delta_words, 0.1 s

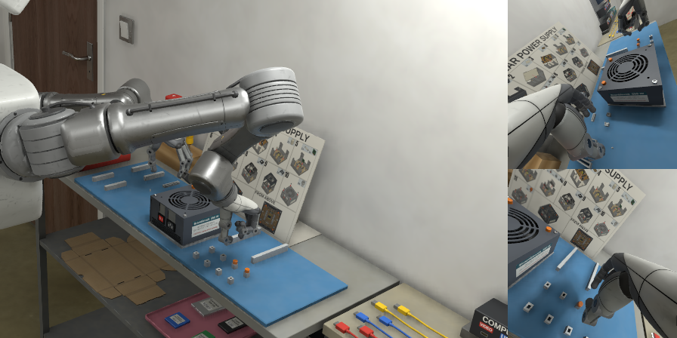R 30 832 1450, -1 100 0, 75 0 66, 10, tips 17 32 122, 18 69 124, 7 47 80, -11 43 71. L -173 815 1780, 0 100 0, -99 0 15, 62, tips 12 -12 134, 25 -90 135, 6 -90 135, -11 -90 131. Base. Camera 922, 4 41 91, 100 -9 0

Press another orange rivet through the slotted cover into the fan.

R right 5 down 26 near 8 tipaway 0 open 1t500501500i500499500m500500500r500500499 L right 0 close 1t500500500i500500500r500500500 B500500500
